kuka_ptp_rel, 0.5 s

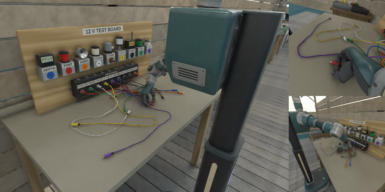R joints 68 56 -115 79 -38 54 98, 380 -224 -5, -43 9 -90, 18 98 1, 1, tips 19 35 105, 20 57 107, 7 44 64, -9 41 57, -21 41 52. Torso joints 756. Base. Camera -169 574 557, 53 -71 -46, -78 -62 5

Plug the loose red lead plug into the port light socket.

PTP_REL {A1 5.41, A2 2.27, A3 -1.22, A4 5.33, A5 -3.53, A6 2.26, A7 4.08}
GRIP(0.0)
SET_thumb({thumb_x 3.7, thumb_y 18.6, thumb_z -14.8})
SET_index({index_x 4.2, index_y -15.8, index_z -14.7})
SET_middle({middle_x 0.0, middle_y 0.9, middle_z -1.5})
SET_ring({ring_x -1.0, ring_y 0.8, ring_z -1.1})
